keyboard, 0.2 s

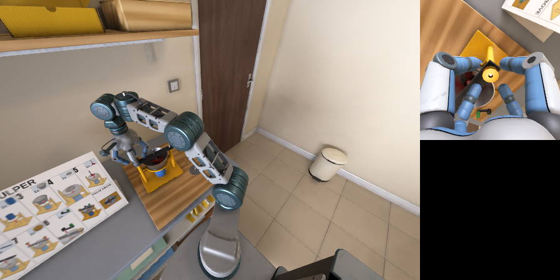R -345 488 429, 0 100 0, -54 0 84, 52, tips 0 -35 158, 35 0 158, 0 36 157, -36 0 158. Base. Camera 701, 0 66 75, 100 0 0

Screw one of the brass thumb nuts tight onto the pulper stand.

> a1 f1 s1 q25
